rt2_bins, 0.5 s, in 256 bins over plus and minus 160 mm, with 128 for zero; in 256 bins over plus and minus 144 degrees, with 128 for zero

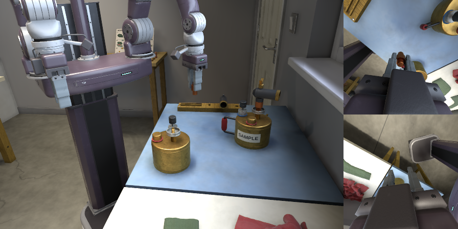R 352 -212 273, 1 -1 -100, -100 6 -1, 38. L 342 253 198, -1 1 -100, 99 -14 -1, 25. Base. Camera 997 -320 486, -74 52 -42, 59 80 -5

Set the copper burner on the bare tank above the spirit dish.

0 128 128 128 128 128 128 151 176 50 140 128 128 159 255 128 128 128
